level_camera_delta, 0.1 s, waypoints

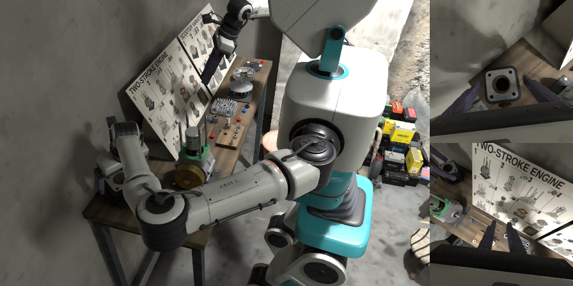R -32 595 1050, -42 91 -3, -9 0 100, 30. L -282 747 711, -26 91 31, 76 0 65, 121. Base. Camera 824, 0 65 76, 100 0 0

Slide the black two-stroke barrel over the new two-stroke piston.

R500500500 L500520500500500500500 B500500499
